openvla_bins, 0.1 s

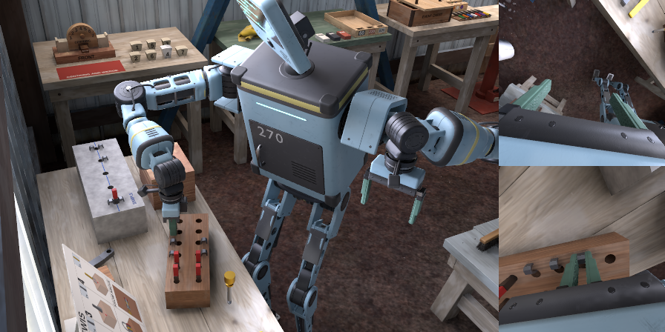R -231 192 1502, -3 83 56, -8 -56 82, 13. L 331 100 1175, -3 83 56, -81 -35 47, 110. Base. Camera 1095, 3 -83 -56

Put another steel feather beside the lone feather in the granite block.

128 123 124 128 128 128 1 128 128 128 128 128 128 255 128 128 128
